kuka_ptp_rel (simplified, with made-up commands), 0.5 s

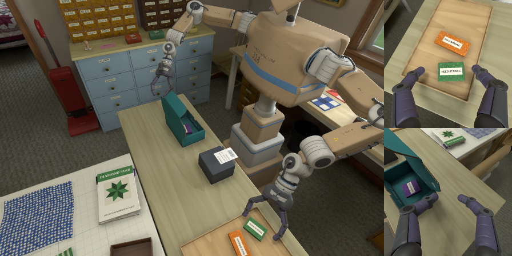R joints 104 37 -124 84 -16 11 -172, 586 -174 145, 48 56 -67, 76 -65 0, 39, tips 0 -28 146, 0 28 147. L joints 101 72 -125 95 -37 -25 -141, 481 555 55, 56 24 -79, 40 -92 0, 98, tips 0 58 146, 0 -57 147. Torso joints 549. Base. Camera 810 714 781, -30 -65 -70, -91 41 0

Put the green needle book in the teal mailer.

L: PTP_REL {A1 -0.98, A2 -0.55, A3 -0.13, A4 -0.39, A5 1.01, A6 -0.21, A7 0.13}
L: GRIP(98.2)
